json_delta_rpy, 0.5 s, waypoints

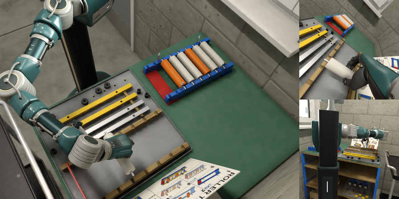R 519 -423 118, 0 0 -100, 38 93 0, 31, tips 15 23 124, 24 69 125, 6 69 125, -10 40 60, -21 40 54. Base. Camera 746 -657 1013, -25 45 -86, 83 55 5

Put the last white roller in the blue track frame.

{"arm": {"position": {"x": -16.6, "y": 106.4, "z": 33.6}, "rotation": {"roll": 4.0, "pitch": -1.2, "yaw": -0.7}, "grip": 0.17, "thumb": {"thumb_x": 3.0, "thumb_y": 33.0, "thumb_z": -12.0}, "index": {"index_x": -2.0, "index_y": -17.0, "index_z": -5.0}, "middle": {"middle_x": -0.7, "middle_y": -16.1, "middle_z": -6.5}, "ring": {"ring_x": 0.0, "ring_y": 1.1, "ring_z": -2.7}, "little": {"little_x": -0.1, "little_y": 1.2, "little_z": -2.7}}, "base": {"forward": -0.1, "left": -0.2, "turn_left": 0.0}}
